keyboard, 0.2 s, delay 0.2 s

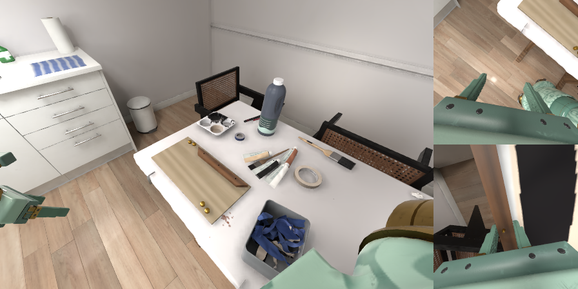R 655 587 -276, 1 100 2, -68 -1 73, 32. L -428 427 216, 14 91 39, 94 1 -35, 80. Base. Head -29 44. Camera 1365, 0 69 72, 100 0 0

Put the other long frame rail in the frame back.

R> r3 z10
